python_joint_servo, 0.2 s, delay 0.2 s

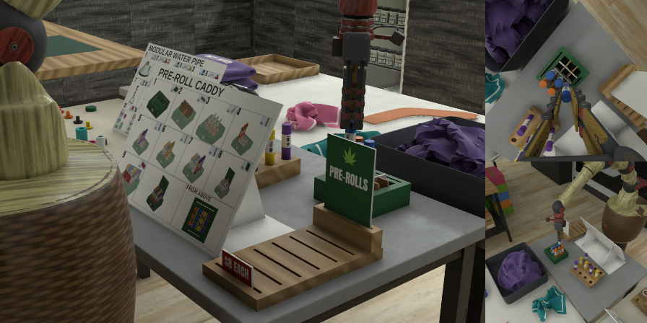R joints -10 36 19 73 0 52 -137, 713 124 190, -1 -1 -100, -53 -85 1, 20. Torso joints 330. Base. Camera -61 -1024 598, 39 85 -35, 91 -42 0
arm.servo_j([-0.180, 0.627, 0.336, 1.276, -0.005, 0.905, -2.400])
arm.gripper.move(0.020)
torso.move(0.330)
base.move(0.000, 0.000, 0.000)

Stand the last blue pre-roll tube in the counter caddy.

arm.servo_j([-0.182, 0.653, 0.354, 1.274, -0.005, 0.862, -2.397])
arm.gripper.move(0.014)
